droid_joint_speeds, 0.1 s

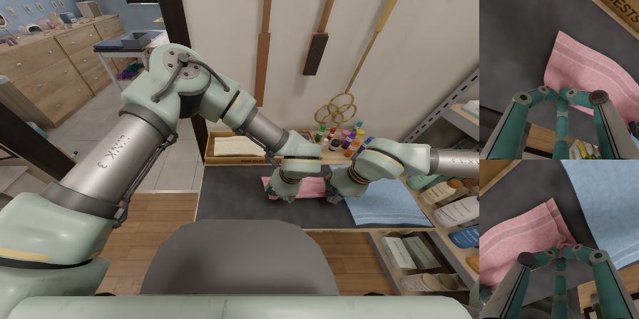R joints 107 68 -124 135 -133 82 16, 381 -319 45, 19 0 -98, -85 -50 -16, 5, tips 0 -7 147, 10 7 142, -9 8 147. L joints 107 -14 -116 101 -110 73 64, 381 -137 47, 19 0 -98, 85 -49 17, 2, tips 0 10 143, 7 -6 143, -7 3 140. Torso joints 269. Base. Head 0 49. Camera 103 -3 541, 66 0 -75, 0 -100 0

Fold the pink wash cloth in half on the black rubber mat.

[-0.04, 0.01, -0.01, 0.02, -0.05, -0.02, 0.04, 0.80, 0.000, 0.000, 0.000, 0.000, 0.000, 0.000, 0.000, 0.000, 0.000, -0.04, 0.00, -0.02, 0.00, -0.01, -0.01, 0.01, 0.87, 0.000, 0.000, 0.000, 0.000, 0.000, 0.000, 0.000, 0.000, 0.000, 0.000, 0.000, 0.000, 0.00, 0.00, 0.00]
